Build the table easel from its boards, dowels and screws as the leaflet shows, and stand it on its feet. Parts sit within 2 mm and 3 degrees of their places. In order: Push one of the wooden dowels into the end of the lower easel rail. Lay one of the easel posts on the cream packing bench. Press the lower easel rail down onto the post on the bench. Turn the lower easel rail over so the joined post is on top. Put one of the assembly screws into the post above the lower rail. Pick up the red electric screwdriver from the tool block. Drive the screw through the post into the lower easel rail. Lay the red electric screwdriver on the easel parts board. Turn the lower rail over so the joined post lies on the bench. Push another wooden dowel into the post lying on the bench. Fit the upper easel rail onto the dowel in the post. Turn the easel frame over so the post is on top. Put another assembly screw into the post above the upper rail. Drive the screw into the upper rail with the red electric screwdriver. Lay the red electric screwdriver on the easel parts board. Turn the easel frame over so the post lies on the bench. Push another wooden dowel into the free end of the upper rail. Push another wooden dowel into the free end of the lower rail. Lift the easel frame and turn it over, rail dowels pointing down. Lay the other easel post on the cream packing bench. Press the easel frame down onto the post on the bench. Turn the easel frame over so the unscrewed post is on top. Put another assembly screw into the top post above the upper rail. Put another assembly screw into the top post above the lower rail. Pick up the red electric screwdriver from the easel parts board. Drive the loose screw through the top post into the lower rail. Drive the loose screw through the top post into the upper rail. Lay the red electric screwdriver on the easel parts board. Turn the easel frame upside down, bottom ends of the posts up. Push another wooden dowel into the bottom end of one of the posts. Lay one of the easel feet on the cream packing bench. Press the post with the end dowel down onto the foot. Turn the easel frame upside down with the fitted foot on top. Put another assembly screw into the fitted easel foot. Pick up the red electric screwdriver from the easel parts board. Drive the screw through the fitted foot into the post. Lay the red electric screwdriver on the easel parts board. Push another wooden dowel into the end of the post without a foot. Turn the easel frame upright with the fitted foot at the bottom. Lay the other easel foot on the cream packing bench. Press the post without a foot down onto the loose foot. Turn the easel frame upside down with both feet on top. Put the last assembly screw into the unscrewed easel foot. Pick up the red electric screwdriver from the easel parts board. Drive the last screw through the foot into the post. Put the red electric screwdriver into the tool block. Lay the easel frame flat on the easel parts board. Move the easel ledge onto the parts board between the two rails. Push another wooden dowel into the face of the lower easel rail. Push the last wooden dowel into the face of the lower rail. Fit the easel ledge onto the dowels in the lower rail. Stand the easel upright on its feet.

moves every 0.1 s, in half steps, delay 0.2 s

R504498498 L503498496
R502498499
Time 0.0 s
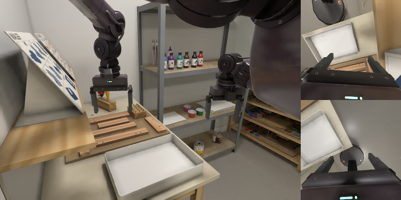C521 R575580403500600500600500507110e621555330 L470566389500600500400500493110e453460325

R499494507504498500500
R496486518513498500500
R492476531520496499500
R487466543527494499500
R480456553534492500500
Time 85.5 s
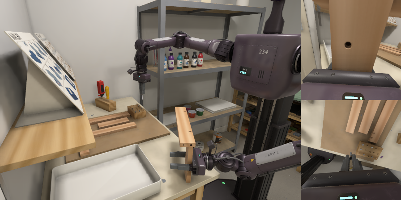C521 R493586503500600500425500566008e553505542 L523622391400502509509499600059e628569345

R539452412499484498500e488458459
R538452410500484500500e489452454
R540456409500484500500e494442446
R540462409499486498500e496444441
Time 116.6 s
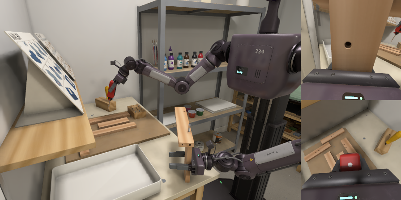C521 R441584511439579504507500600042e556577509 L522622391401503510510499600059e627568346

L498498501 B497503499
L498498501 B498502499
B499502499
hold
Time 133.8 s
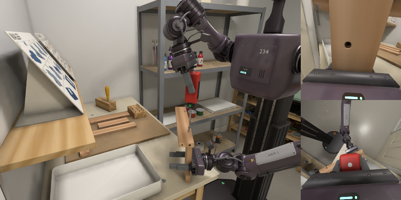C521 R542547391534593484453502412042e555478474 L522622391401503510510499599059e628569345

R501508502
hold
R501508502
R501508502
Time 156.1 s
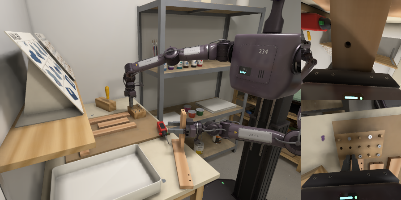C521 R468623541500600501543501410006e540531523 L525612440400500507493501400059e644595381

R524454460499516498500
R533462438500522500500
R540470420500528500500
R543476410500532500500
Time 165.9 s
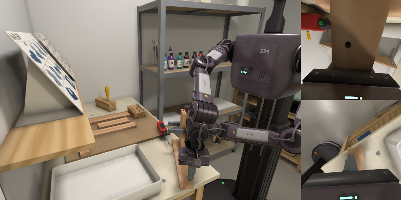C521 R543635380499600504400499507000e562537442 L526612440400500507493501400059e632590376

Le442466492
Le442464497
Le443462503
Le445462506
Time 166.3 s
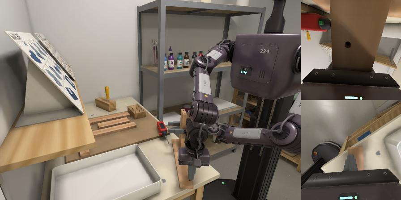C521 R543635380499600504400499507000e562537442 L526612440400500507493501400059e620582373

Le446460513
L498498501e448460518
Le460468519
Le481484510
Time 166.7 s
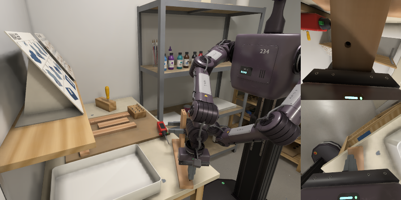C521 R543635380499600504400499507000e562537442 L526612440400500506494501400059e608573374

hold
L500498500499502503500
hold
hold
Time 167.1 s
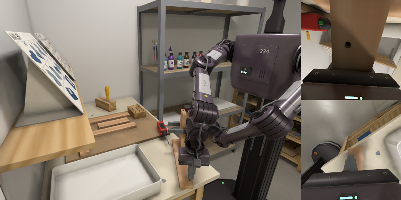C521 R543635380499600504400499507000e562537442 L526612440400500506494501400059e605571375

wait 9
L498500501502502504533
hold
hold
hold
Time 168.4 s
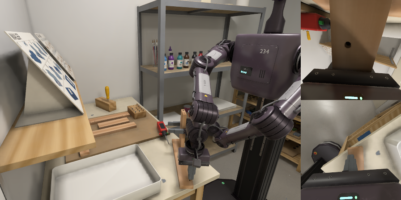C521 R543635380499600504400499508000e562537442 L526612440400499507493501400059e606571375

hold
hold
hold
R502512504
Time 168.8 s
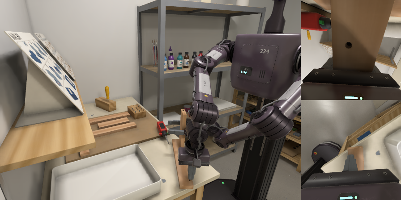C521 R543635380499600504400499508000e562537442 L526612441400499507493501400092e606571376

R502490504498498501500 L499500498
R503466505498490501500e474468516 L506500499
R506444508499480498500 L517498502
R510440515499468498500 L533496503e519514492
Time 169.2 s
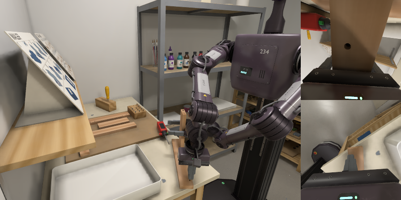C521 R542634380499600503400499506000e558534444 L525612440400499507493501400092e606572375

R512446519500456500500 L548498502e531524486
R512452519500448500500 L559500501e541532483
R511456517499444498500 L567500499e555540480
R509456518501444497500 L568500496e567540476
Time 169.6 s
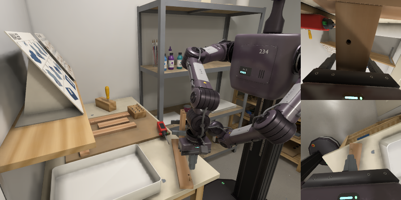C521 R544622382499600502402499478000e552523450 L533612440400499507492501400092e612576373

R509454518501444497500 L567498494497500499480e567534474
R510454519499444498500 L555496480493502495500e558516456
R510456519499444498500 L537496463487506489500e551494430
R509456518501444497500 L514496441481512481500e552466401
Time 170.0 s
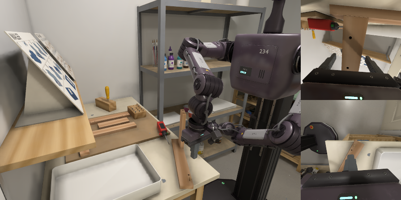C521 R546612386499600502421500439000e549513454 L548611439400500508492500400092e626583366

R509456518502444499500 L495492421473516474500e550436381
R509454518500442500500 L486488408468518469500
R512454519499442498500 L484488405468520469500
R510456519499444498500 L484488405470522468500
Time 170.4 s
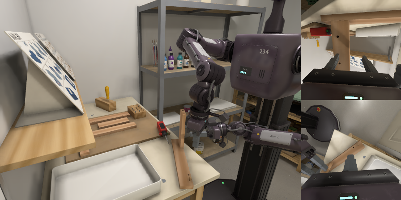C521 R548602390499600502454501411000e549503459 L550610424403519516482485403072e637570343

R509456522499446498500 L485488406471524470500
R509456522500446500500 L485488406471526470500
R510456519500444500500e513456516 L485488402473528469500
R510456519499444498500 L485488399475532470500
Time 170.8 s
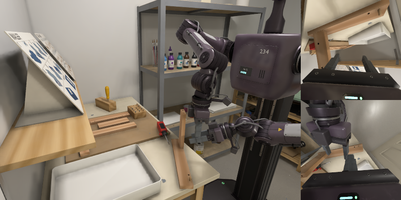C521 R549592393500600501496501400000e549495464 L546607403414544524461470413072e647544325

R508454520499444498500 L485488399475534470500e507430487
R509458518500448500500 L487488405478532471500e488442495
R508464516500456500500 L489488418483528475500e479456500
R507472514499466498500 L491490439486522482500
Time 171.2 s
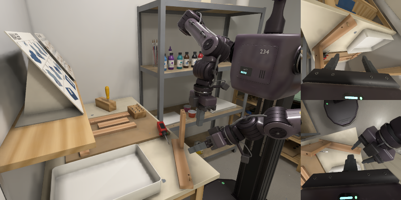C521 R551582397500600500538500408000e552485469 L544604381432566532435467432072e651528322

R506482511500478500500 L493492461491514487500
R504490507500488500500 L497494481
R502496504 L500496496496502497500
hold
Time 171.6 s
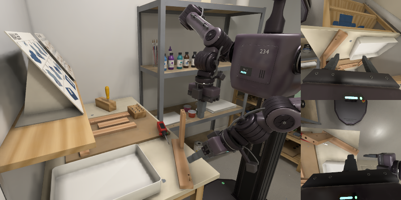C521 R552577399500600500558500419000e553481471 L542603369446577535422471445072e648524322

L499500503500500500500
hold
hold
hold
